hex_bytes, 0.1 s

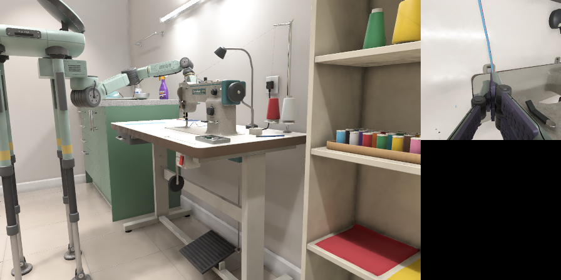R -85 25 1648, 22 91 -35, 48 -42 -77, 0. Base. Camera 923, 0 15 99, 100 1 0

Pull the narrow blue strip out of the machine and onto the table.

7E07E181D7CF82B8E0FF9800800800
